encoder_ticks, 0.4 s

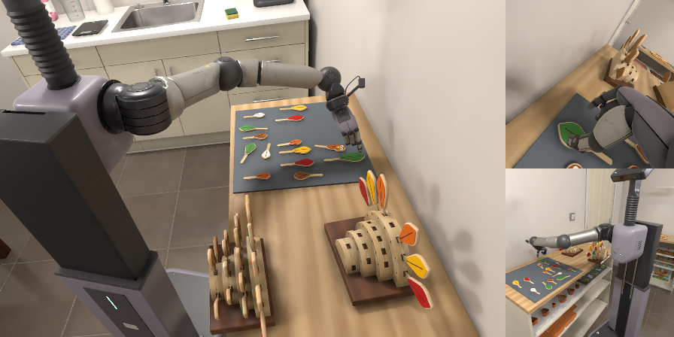R joints 80 15 -81 63 -125 64 -74, 336 -629 71, 9 -33 -94, -97 -25 0, 34, tips 12 8 104, 12 71 105, 5 36 62, -9 33 56. Torso joints 824. Base. Camera -488 -578 712, 70 24 -67, 23 -97 -11
2961,2214,1127,2769,628,2775,1206,34,12,8,104,12,71,105,5,36,62,-9,33,56,824,0,0,2048

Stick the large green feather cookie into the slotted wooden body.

2903,2225,1158,2721,645,2757,1256,34,12,7,104,12,72,105,5,37,62,-9,33,56,824,0,0,2048
